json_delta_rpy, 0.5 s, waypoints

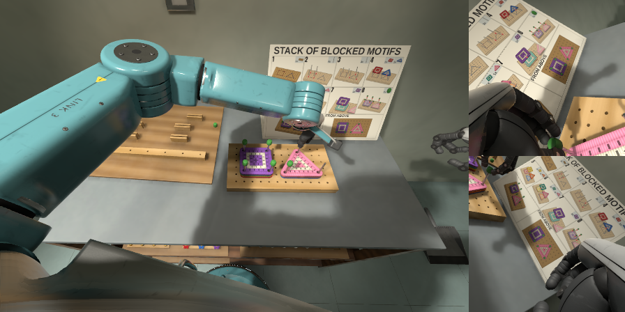R 556 -452 121, 8 9 -99, 71 69 12, 9, tips 18 30 107, 18 64 107, 7 43 74. L 543 -98 102, 0 0 -100, -91 41 -1, 14, tips 15 -33 124, 24 -61 125, 7 -63 125. Base. Head 14 55. Camera 159 17 520, 56 14 -82, 24 -97 0

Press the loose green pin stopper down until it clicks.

{"right": {"position": {"x": -0.1, "y": 0.4, "z": 0.6}, "rotation": {"roll": -0.4, "pitch": 0.1, "yaw": 0.0}, "thumb": {"thumb_x": -0.1, "thumb_y": -0.1, "thumb_z": 0.0}, "index": {"index_x": 0.0, "index_y": -0.1, "index_z": -0.1}, "middle": {"middle_x": 0.0, "middle_y": 0.3, "middle_z": -0.4}}, "left": {"position": {"x": 1.6, "y": 0.8, "z": 6.9}, "rotation": {"roll": -1.0, "pitch": -3.4, "yaw": 0.0}, "grip": 0.09, "thumb": {"thumb_x": -0.2, "thumb_y": -3.5, "thumb_z": 0.2}, "index": {"index_x": 0.0, "index_y": 4.5, "index_z": 0.0}, "middle": {"middle_x": 0.0, "middle_y": 4.6, "middle_z": 0.0}}, "base": {"forward": -0.1, "left": 0.2, "turn_left": 0.0}, "head": {"pan": -0.1, "tilt": 0.0}}
